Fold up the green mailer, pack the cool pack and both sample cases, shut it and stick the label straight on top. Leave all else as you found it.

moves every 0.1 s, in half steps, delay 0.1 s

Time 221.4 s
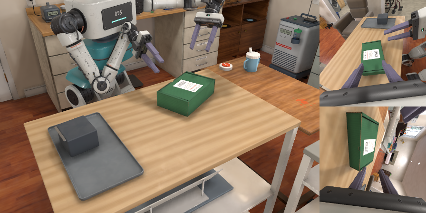C532 R501633539554541426534409475050e428662556 L547622564467574441416506555070e544593672

hold
hold
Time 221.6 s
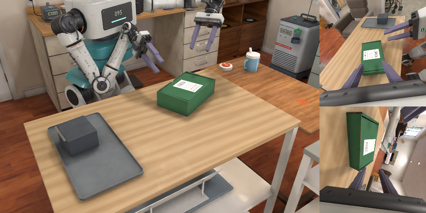C532 R501633539554541426534409475050e428662556 L546622564467574441416506555070e544593672

done
